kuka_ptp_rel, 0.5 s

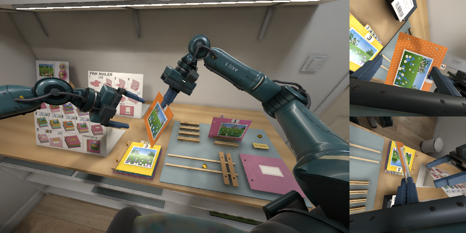R joints 85 45 -61 97 -70 88 55, 466 -120 288, -1 56 -83, -1 83 56, 1. L joints 104 39 -99 104 -67 38 68, 493 -3 259, 22 -74 -64, 10 -64 76, 108. Torso joints 370. Base. Camera 111 -30 511, 75 -27 -61, -34 -94 0

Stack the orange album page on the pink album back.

R: PTP_REL {A1 -0.04, A2 0.16, A3 0.10, A4 0.76, A5 0.00, A6 -0.67, A7 1.42}
R: GRIP(0.0)
L: PTP_REL {A1 -4.62, A2 -3.36, A3 3.94, A4 -4.46, A5 3.36, A6 -1.09, A7 -8.24}
